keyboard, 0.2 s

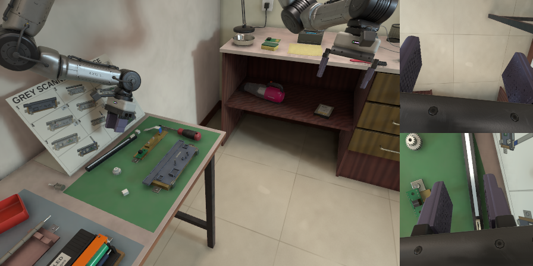R -325 522 756, -33 82 -48, -82 0 57, 38. L 356 299 624, -24 94 -23, -84 -8 54, 94. Base. Camera 621, -2 60 80, 100 4 0

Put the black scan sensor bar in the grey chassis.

R> a4 f13 s4
